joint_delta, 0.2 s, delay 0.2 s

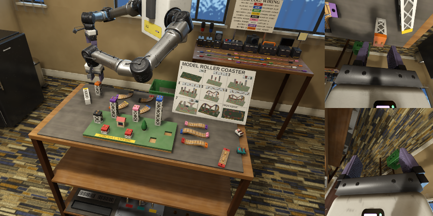R joints 35 66 -39 127 73 -100 50, 385 -340 207, 0 0 -100, 0 -100 0, 94. L joints 60 20 -74 91 74 -90 112, 490 23 128, -15 -15 -98, 71 -71 0, 48. Torso joints 421. Base. Camera 858 1213 782, -48 -65 -58, -83 56 6

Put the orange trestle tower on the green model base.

L500497497498496500502500 B500500500
